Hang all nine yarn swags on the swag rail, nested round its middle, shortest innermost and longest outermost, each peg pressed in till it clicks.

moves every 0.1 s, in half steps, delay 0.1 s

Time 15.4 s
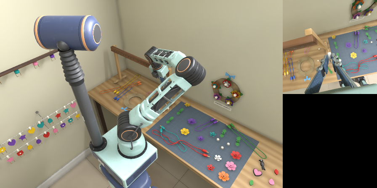C540 R515703510526592527574499432014e534613416

R374478506e453472554
R376480522e445478568
R382480541e441486583
R396484564e443502595
R411488586500500502500e445516601
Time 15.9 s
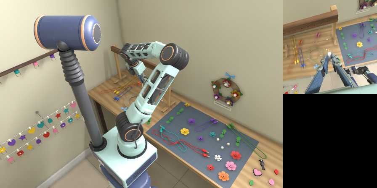C540 R485698513526593527574499432014e522608431

R429492602e449530600
R441494614502500502500e450542597
R453496619e447548594
R458496624e442554589
R462498623e434558582
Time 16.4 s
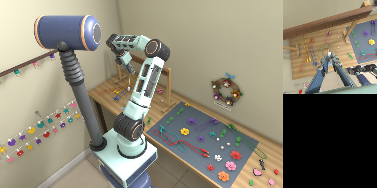C540 R465695544526593525573499432014e503620463

R467500618e428560573
R478500601e435554558
R489502580
R508504554
R518506535
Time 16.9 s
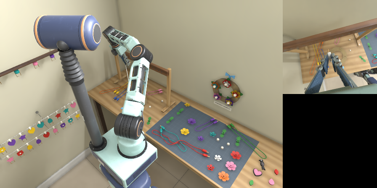C540 R457696570526593526573499432014e487634478

R518504518
hold
R502500502
hold
hold
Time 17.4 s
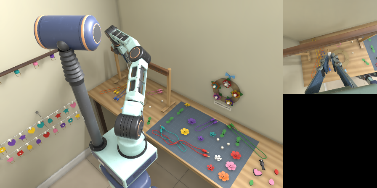C540 R460696573526593527573499432014e487635478

hold
hold
hold
hold
hold
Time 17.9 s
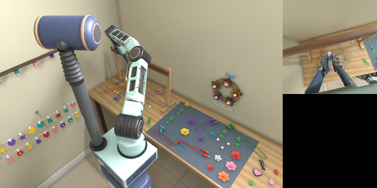C540 R460696573526593527573499432014e487635478

hold
hold
hold
hold
hold
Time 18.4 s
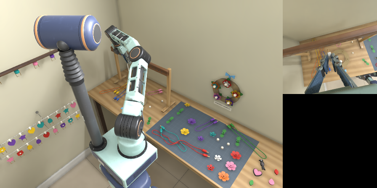C540 R460696573526593527573499432014e487635478

hold
hold
hold
hold
hold
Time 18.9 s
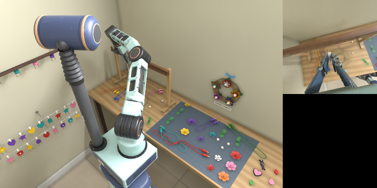C540 R460696573526593527573499432014e487635478

hold
hold
hold
hold
hold
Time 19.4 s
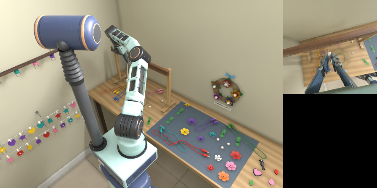C540 R460696573526593527573499432014e487635478

hold
hold
hold
hold
hold
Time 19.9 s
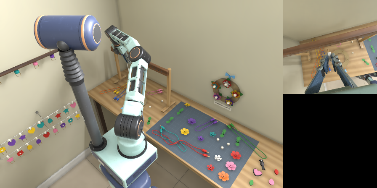C540 R460696573526593527573499432014e487635478

hold
hold
hold
hold
hold
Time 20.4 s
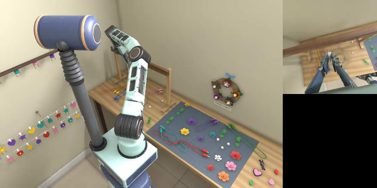C540 R460696573526593527573499432014e487635478

hold
hold
hold
hold
hold
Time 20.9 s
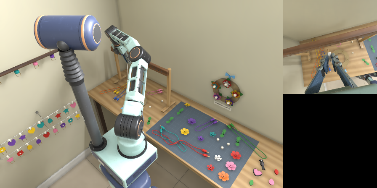C540 R460696573526593527573499432014e487635478

hold
hold
hold
hold
hold
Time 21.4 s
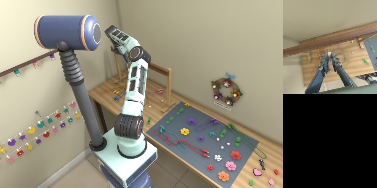C540 R460696573526593527573499432014e487635478

hold
hold
hold
hold
hold
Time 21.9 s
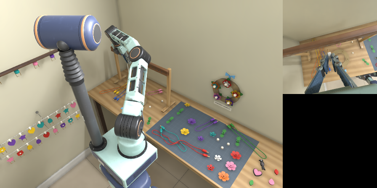C540 R460696573526593527573499432014e487635478

hold
hold
hold
hold
hold
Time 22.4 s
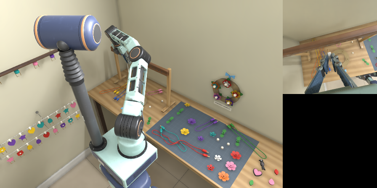C540 R460696573526593527573499432014e487635478

hold
hold
hold
hold
hold
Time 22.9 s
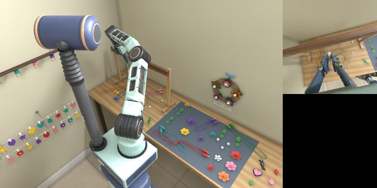C540 R460696573526593527573499432014e487635478

hold
hold
hold
hold
hold
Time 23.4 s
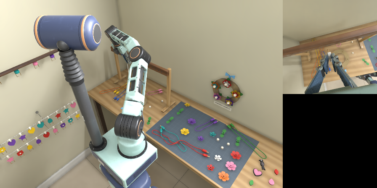C540 R460696573526593527573499432014e487635478

hold
hold
hold
hold
hold
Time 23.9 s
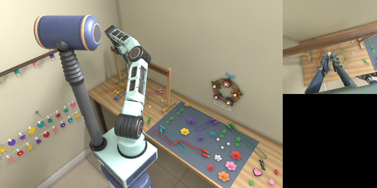C540 R460696573526593527573499432014e487635478

R503496503
R506490507
R510492510
R511498512
R511500512
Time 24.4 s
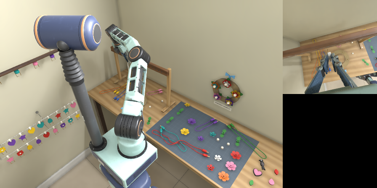C540 R462695575526593527573499432014e486635479

R510500510
R510498510
R513500513
R513500513
R513500513
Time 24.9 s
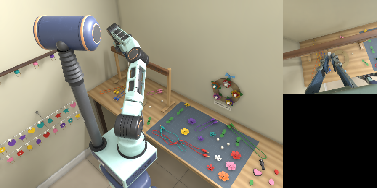C540 R462695576525593525573499432014e484637480

hold
hold
hold
hold
R508500506
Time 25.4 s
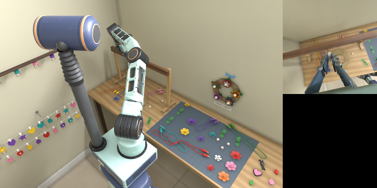C540 R462695576525593525573499432014e484637480

R502500500
R500502498
R500504500
R503502503
R505502505
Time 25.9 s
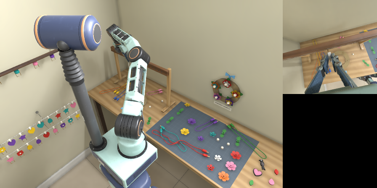C540 R462696576526593527573499432014e485636479

R510500508
R513502511
R513502511
hold
hold
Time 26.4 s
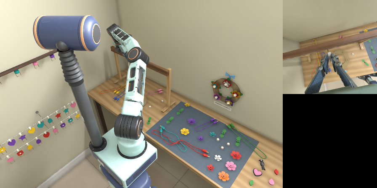C540 R462696576525593526573499432014e485636480

hold
R505502505
R500500500
R500496498
R502492500e504502501
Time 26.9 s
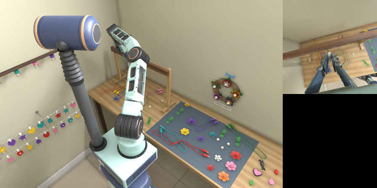C540 R462696576526593527573499432014e485635479

R502492502
R505498505
R508500508
R508500510
R506500509
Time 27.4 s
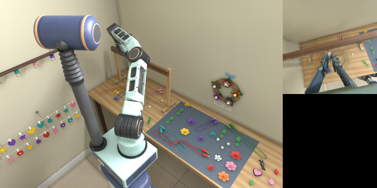C540 R463695576526593526573499432014e485637480

R504500507
hold
hold
hold
hold
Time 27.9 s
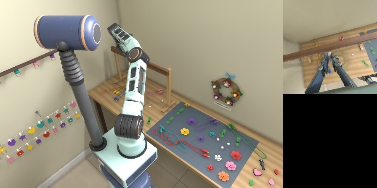C540 R464695577526593526573499432014e485637480

R509502512
R517504521
R520504524
R523504528
R517504523
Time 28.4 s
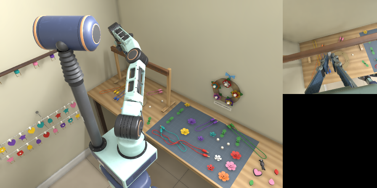C540 R465695578525593525573499432014e483639481

hold
hold
hold
hold
hold
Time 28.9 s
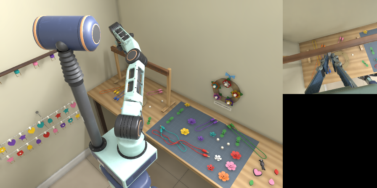C540 R465695578525594525573499432014e482639481

hold
hold
hold
R507504511
R498504502505500497510
